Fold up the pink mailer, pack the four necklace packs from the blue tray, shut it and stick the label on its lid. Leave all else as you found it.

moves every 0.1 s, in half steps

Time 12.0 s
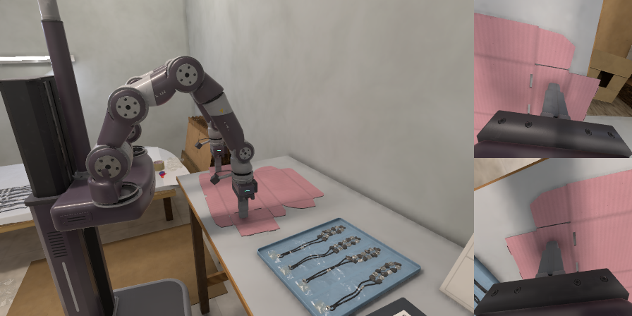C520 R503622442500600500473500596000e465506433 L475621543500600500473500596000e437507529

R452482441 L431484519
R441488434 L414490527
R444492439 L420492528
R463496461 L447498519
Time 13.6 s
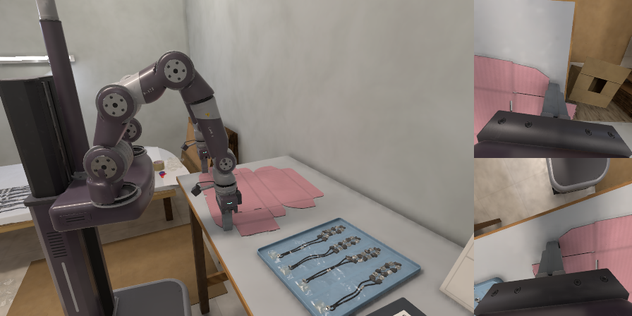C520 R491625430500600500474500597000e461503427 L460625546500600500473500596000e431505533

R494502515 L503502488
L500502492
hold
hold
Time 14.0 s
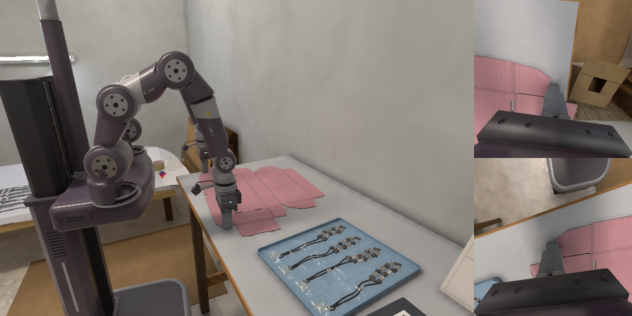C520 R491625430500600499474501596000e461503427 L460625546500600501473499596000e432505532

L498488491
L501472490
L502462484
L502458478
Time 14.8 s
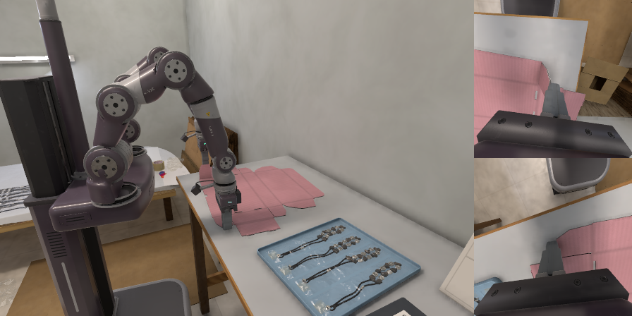C520 R491625431500600499474501596000e461503428 L463612535500600501473499596000e425496524

L520506427
L518528426
L512556439
R497502505 L508572455
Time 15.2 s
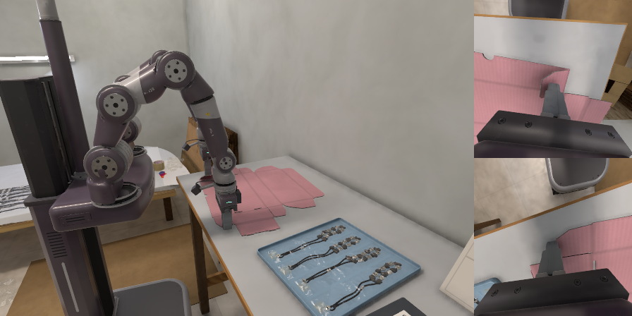C520 R490625431500600499474500597000e461503428 L467619521500600501473499596000e431499517

L504552476
hold
L498508499
hold
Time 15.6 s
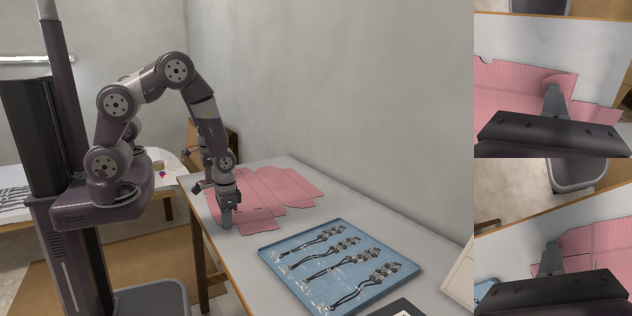C520 R490625431500600499474501597000e461503428 L467623519500600500473500596000e435503516

hold
R494502507
hold
R494502509
hold
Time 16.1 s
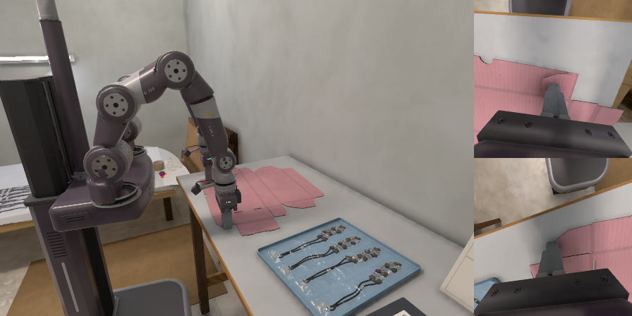C520 R490625431500600499474501597000e461503428 L467623519500600501473499596000e435503516

hold
R494488509
R493472512
R492460521
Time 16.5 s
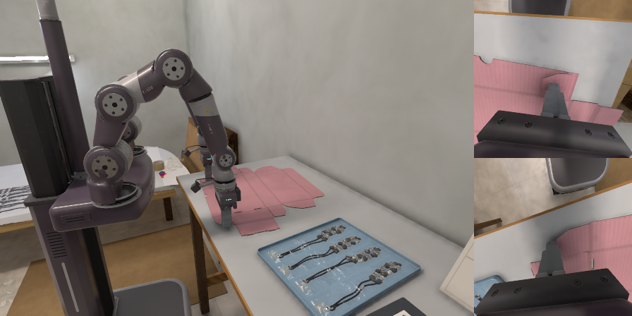C520 R490622431500600499474501596000e459501428 L467623519500600501473499596000e435503516

R491456527
R488458536
R486464544
R482476557
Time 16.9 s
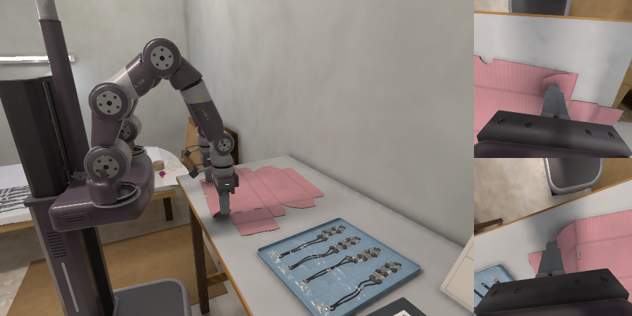C520 R489613437500600498474502597000e452496430 L467623519500600501473499596000e435503516

R479488571
R479508579
R478528575 L498508499500500500500
R481556563
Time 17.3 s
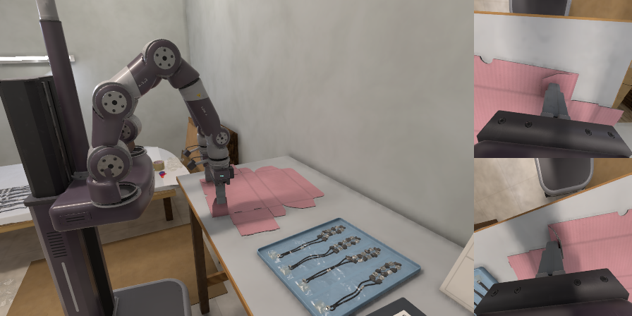C520 R485614452500600499474501596000e450497438 L467623519500600500473500596000e435503516

R485572548
R490552528
R495516511 L498504499
R496506501500500500510 L498500501
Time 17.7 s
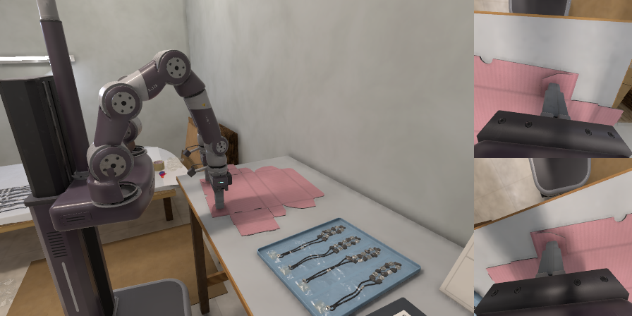C520 R483622458500600499474501597000e454502443 L467623518500600501473499596000e435503515

R498506501499500502505
hold
hold
hold
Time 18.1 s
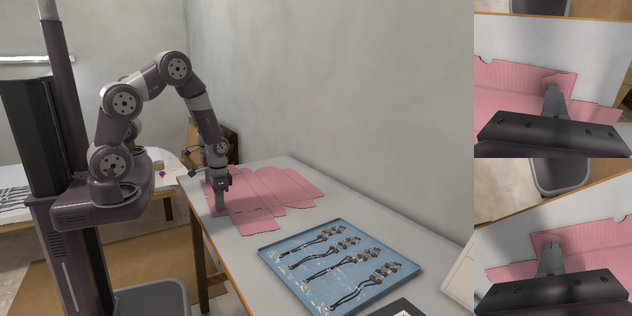C520 R483623458499600499474501597000e455503444 L467623518500600500473500596000e435503515

R498456501501500498500 L499458504
R508418500501500496500 L508420510
R551420495 L540422536
R599456487 L577456566
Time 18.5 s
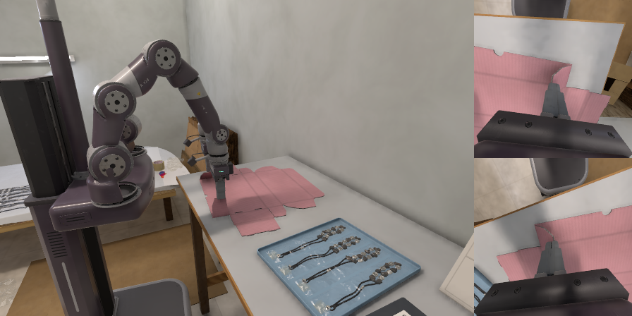C520 R487610457501600500474500596000e450496439 L470611521501600500473500596000e429497516

R627492474 L596490590
R626518463 L589518601
R620528456 L578530604
R615534450 L571536604
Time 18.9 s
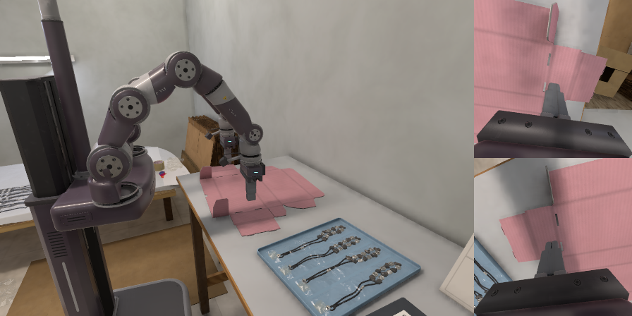C520 R514612450499600500474500597000e465505436 L490612541499600500473500596000e440506527

R618538447 L572540608
R610538453 L568538601
R568524469 L541526565
R524508488 L512510526
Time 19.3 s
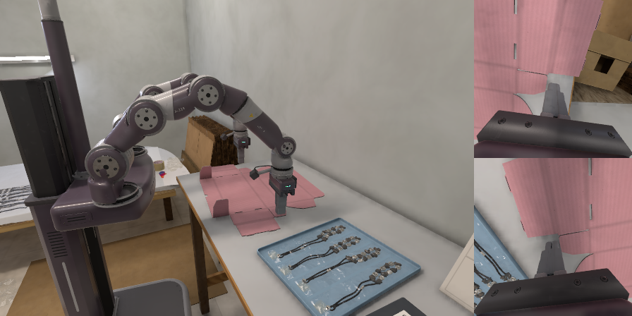C520 R535619440499600500474500597000e478519431 L504619560499600499473500596000e450521538

L497500503
hold
R499506502 L498506501
R503524503500498500500 L499524502
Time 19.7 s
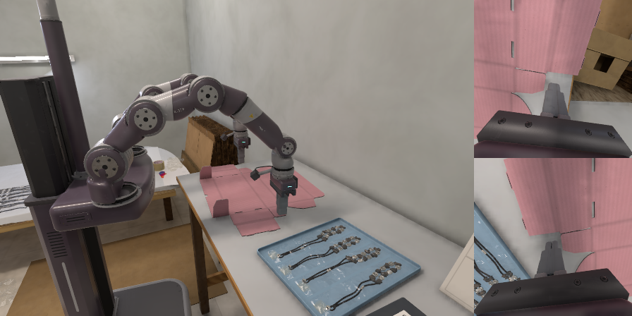C520 R536619440501600500474501597000e479519431 L504619561500600500473500596000e450522538

R505540505 L498540501
R501534504 L498534499
R498518506 L497520497
R494504509 L498506491
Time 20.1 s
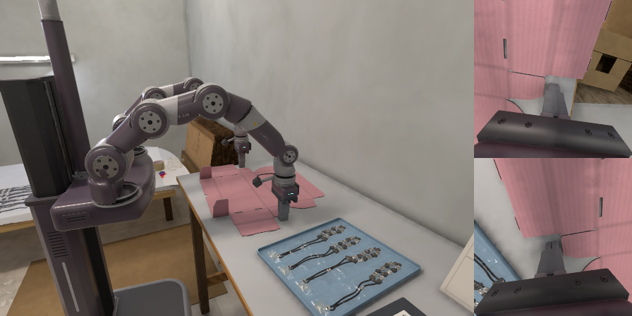C520 R537625441500600500473500596000e481524432 L504625561500600501473500596000e452525538

R492504514 L499504487
R491504516 L501504488
R493504517 L501504490
R494504513 L500504494
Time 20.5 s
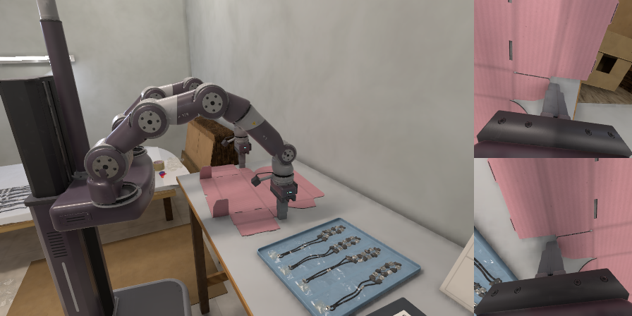C520 R536625443501600499473501596000e481524433 L505625559500600501473499596000e452525537

L499504496498500499500
hold
hold
R493488511
